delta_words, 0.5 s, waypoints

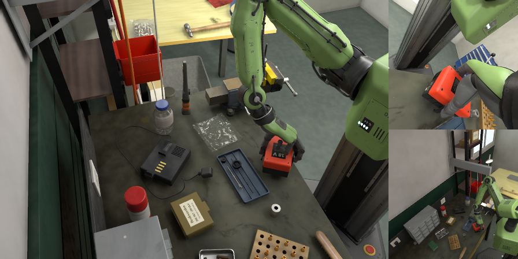R 259 832 625, -1 97 -23, 96 -6 -27, 89, tips 15 -7 124, 25 101 126, 6 94 126, -10 42 56. Camera 1678, 0 75 66, 100 0 0

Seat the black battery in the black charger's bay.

R left 14 up 27 near 9 tipaway 1 cw 7 close 14t501534502i498489502m500486499r499501500
